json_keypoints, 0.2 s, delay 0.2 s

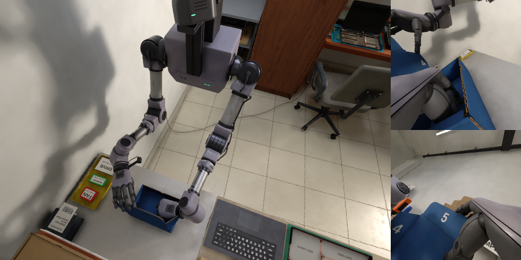R 649 -60 1046, 64 56 -52, 39 34 86, 96, tips 15 -12 123, 26 109 123, 5 106 125, -16 106 122, -39 101 104. L 590 24 835, 4 -33 -94, -10 94 -33, 0, tips 21 -45 81, 20 -47 124, 5 -44 74, -11 -40 66, -27 -37 60. Base. Camera 769 242 1921, -51 -18 -84, -35 94 1
{"right": {"points": [572.0, -127.2, 1108.4, 626.8, -79.5, 996.6, 671.7, -39.7, 1095.8], "thumb": [14.6, -11.6, 123.1], "index": [26.3, 109.4, 122.8], "middle": [5.0, 106.3, 125.4], "ring": [-16.1, 105.9, 122.0], "little": [-39.4, 100.6, 104.0]}, "left": {"points": [585.4, 63.1, 948.1, 588.7, 33.0, 831.6, 590.8, 14.2, 838.2], "thumb": [21.3, -44.5, 80.7], "index": [20.4, -46.6, 123.8], "middle": [5.0, -43.8, 74.3], "ring": [-11.3, -39.5, 66.1], "little": [-27.0, -37.5, 59.9]}, "base": [0.0, 0.0, 0.000]}

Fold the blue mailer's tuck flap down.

{"right": {"points": [526.1, -126.4, 1070.6, 596.5, -63.6, 976.5, 624.9, -38.3, 1085.6], "thumb": [14.7, -11.8, 123.5], "index": [25.3, 102.6, 125.1], "middle": [5.0, 106.5, 125.4], "ring": [-16.1, 106.0, 122.0], "little": [-39.3, 102.7, 103.5]}, "left": {"points": [581.7, 62.8, 940.3, 584.8, 33.5, 823.6, 586.9, 14.7, 830.0], "thumb": [21.2, -44.6, 80.8], "index": [20.3, -41.6, 121.7], "middle": [5.0, -43.0, 74.3], "ring": [-11.2, -39.5, 66.0], "little": [-26.9, -37.5, 59.8]}, "base": [-0.1, 0.0, 0.000]}
